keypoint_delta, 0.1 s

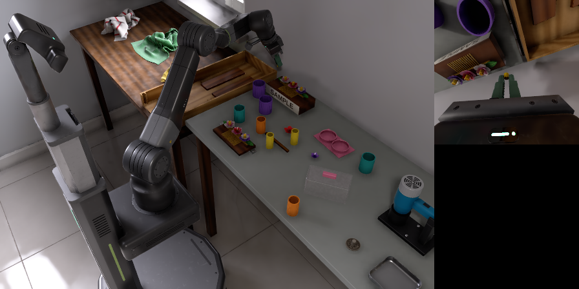R 216 951 1505, 36 93 10, -27 0 96, 9. Base. Camera 1068, -3 69 73, 100 5 0

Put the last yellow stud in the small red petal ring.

R475498450496500515499500496 B500500500
